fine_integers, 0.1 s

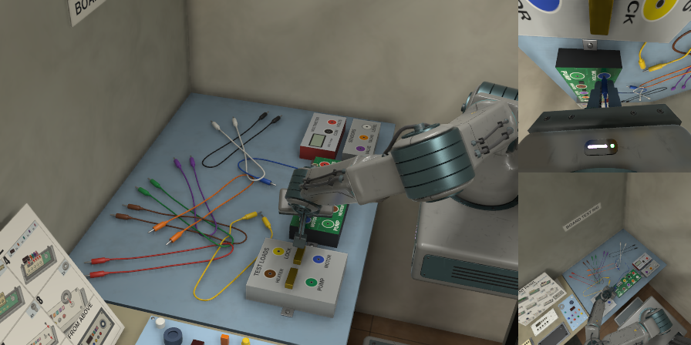R 407 28 69, 10 -64 -76, 99 17 0, 10. Base. Camera 215 1172 1008, 21 -78 -58, -96 -26 1
40707,2793,6893,16406,19425,-6028,1047,0,0,0

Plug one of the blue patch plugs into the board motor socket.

40624,2763,5551,16416,19450,-6029,0,3,0,-2
